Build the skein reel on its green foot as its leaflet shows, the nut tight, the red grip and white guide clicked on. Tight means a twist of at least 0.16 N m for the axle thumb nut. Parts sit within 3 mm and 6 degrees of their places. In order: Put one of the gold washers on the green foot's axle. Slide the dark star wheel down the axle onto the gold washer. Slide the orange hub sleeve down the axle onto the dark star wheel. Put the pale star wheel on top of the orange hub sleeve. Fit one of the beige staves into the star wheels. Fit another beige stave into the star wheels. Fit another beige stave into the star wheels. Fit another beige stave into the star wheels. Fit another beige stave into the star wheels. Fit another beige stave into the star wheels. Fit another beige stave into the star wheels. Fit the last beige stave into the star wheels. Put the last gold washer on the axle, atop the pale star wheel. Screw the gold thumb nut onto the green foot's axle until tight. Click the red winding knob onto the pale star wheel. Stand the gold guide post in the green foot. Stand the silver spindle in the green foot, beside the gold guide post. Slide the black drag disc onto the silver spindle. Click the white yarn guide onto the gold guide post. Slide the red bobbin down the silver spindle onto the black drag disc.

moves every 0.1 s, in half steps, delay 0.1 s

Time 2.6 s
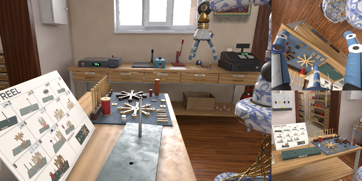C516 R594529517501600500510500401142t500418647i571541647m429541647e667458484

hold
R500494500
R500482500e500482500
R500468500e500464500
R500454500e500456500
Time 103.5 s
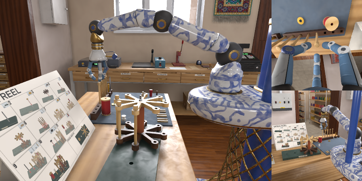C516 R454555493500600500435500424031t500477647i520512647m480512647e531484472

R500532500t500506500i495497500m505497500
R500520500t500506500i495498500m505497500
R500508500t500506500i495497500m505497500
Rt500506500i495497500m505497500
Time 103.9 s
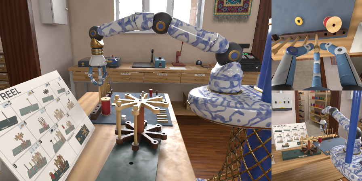C516 R453561493500600500436500424019t500483647i516509647m485509647e531486472

Rt500506500i495497500m505497500
R500498500t500502498i497498498m503498498
Rt500505496i492496495m508495495
Rt500509494i488493492m512493492
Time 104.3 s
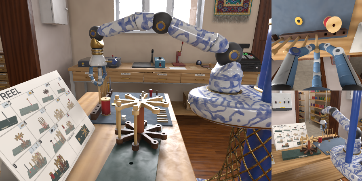C516 R453561493500600500436500424012t500487648i513507648m488507648e531486471

Rt500510495i487493492m513493492
Ri488493493
hold
R500496500
R500476500
R501452498
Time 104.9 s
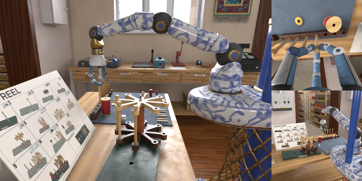C516 R453561493500600500435500424010t500487646i512507646m489506646e531486471

R505428496
R509412489500498500500
R522412469500492500500
R536422447500488500500
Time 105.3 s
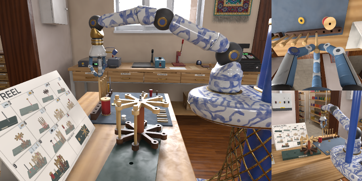C516 R454546492500600500436500423010t500487646i512507646m489506646e533481472

R542426437500486500500
R545428436501486498500e545440458
R546430434501486498500e547446459
R545432431499484497500e549452467
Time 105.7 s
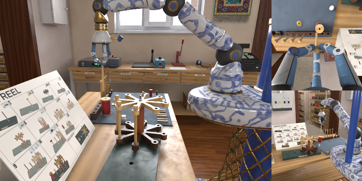C516 R462530480499600500444500417010t500487646i512507646m489506646e543466463

R548436431499484497500e548456471
R550444427499484497500
R554466421499484497500
R556488414500482500500
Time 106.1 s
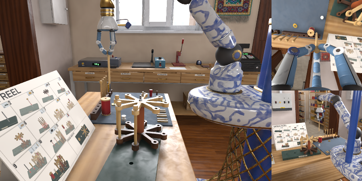C516 R473516464499600500454500411010t500487646i512507646m489506646e554456456

R558498411500480500500
R559498412499480497500
R558502414499482497500
R555506419498482499500
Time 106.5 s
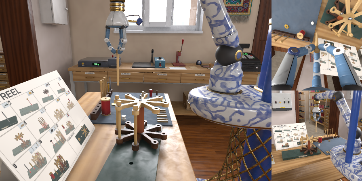C516 R483515448499600500466500406010t500487646i512507646m489506646e566448451

R544510438500486500500
R527516460500490500500
R513512480
hold
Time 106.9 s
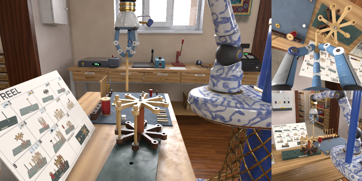C516 R494517432499600501477500403010t500487646i512507646m489506646e573445449

hold
hold
hold
R501504498
R501508498
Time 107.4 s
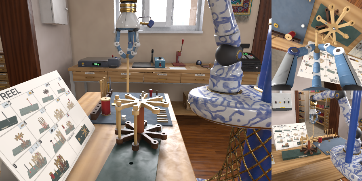C516 R495518431499600500478500402010t500487646i512507646m489506646e574445449

R501510498
R501510498
R500510500
R500512500
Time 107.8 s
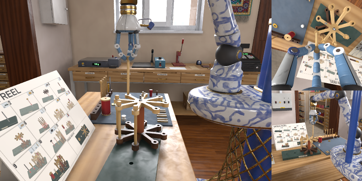C516 R495520430499600500478500402010t500487646i512507646m489506646e573445448

R500512500
R502510501
hold
hold
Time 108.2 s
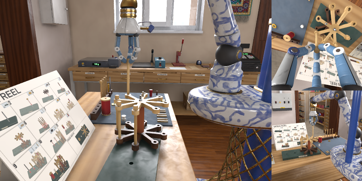C516 R495523430499600500478500402010t500487646i512507646m489506646e573445448

hold
R497518501499500497500
R497540501
R497560501
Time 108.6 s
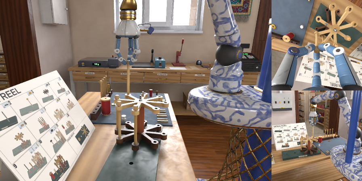C516 R495524430500600500478500402010t500487646i512507646m489506646e572445448

R497572501498500499500e483514485
R497578501
R497576501
R499562502
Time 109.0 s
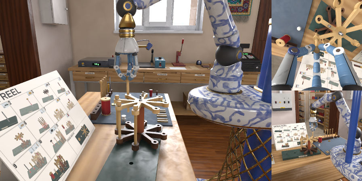C516 R494541430502600499478499402010t500487646i512507646m489506646e568448445

R500544500
R501524498
hold
hold
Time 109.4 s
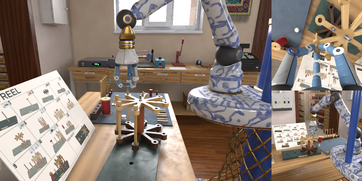C516 R494549430501600499478499402010t500487646i512507646m489506646e565451444

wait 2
R501502503
R502506501
R502510501
R500510500
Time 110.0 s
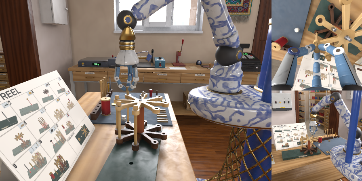C516 R494550431501600499478499402010t500487646i512507646m489506646e565451444

R500508500
R500508500
R502510501
R502510501
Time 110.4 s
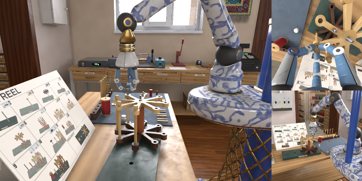C516 R494552430501600499478499402010t500487646i512507646m489506646e564451444

hold
hold
Rt500509496i488492493m513494493
hold
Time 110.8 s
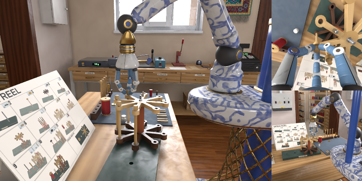C516 R495553431501600499478499402010t500487646i512507646m489506646e564451444

Rt500507497i491494495m510496495
Rt500503499i497498499m503498499
Rt500499500i500501500m499500500
Ri501501500m499500500
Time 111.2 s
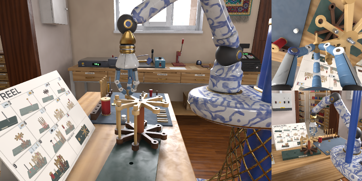C516 R495553431501600499478499402012t500486647i513507647m488507647e564451444

Rt500498499i501501499m499501499
Rt500498499i502501499m498501499
R499496502t500494500i505503500m494503500
R497478505500502500500t500490500i508505500m491505500
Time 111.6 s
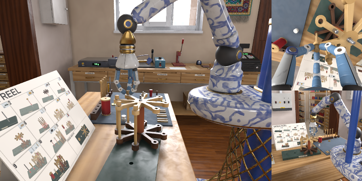C516 R495553431501600499478499402016t500484646i515508646m486508646e564451444

R492462514
R476466542500508500500t500495500m495503500
R461480570500514500500
R453494586500518500500
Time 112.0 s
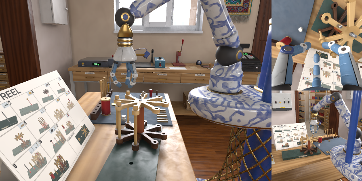C516 R492547435501600499475499403034t500475646i521512646m478512646e564451446

R451504590502520501500
R450508591502520501500e458526519
R448508590502520501500e457528520
R450508591502518501500e455532526
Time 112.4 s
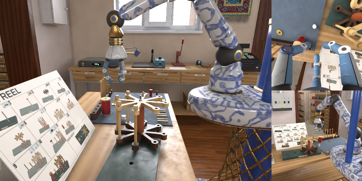C516 R480548456501600499460500408035t500474646i522513646m477513646e556455451

R450508591501518503500
R451508590499520502500
R451508590500520500500
R451508590502518501500
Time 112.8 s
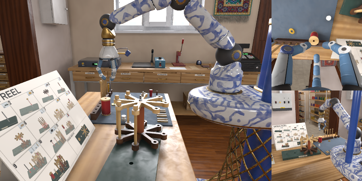C516 R470549476501600499447500415035t500474646i522513646m477513646e546463458

R450508589501518503500
R451510590501520503500
R454512585501518503500
R464512565501514503500
